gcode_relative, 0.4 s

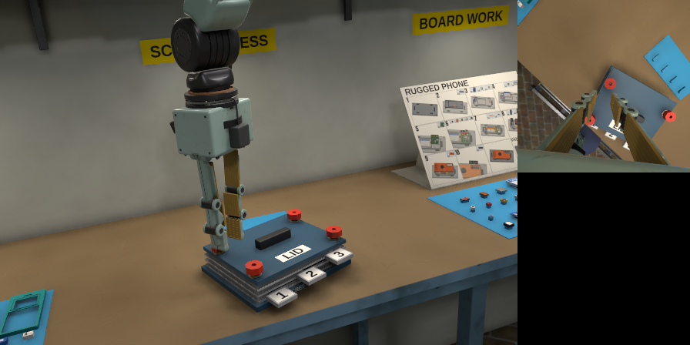R 277 -647 914, 0 -1 -100, -78 -62 0, 37. Base. Camera 442 106 1277, -29 -91 -31, -94 33 -9

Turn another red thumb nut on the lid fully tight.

G91 G1 X-6.7 Y21.2 Z0.0 A0.3 B0.0 C36.2 S36.8
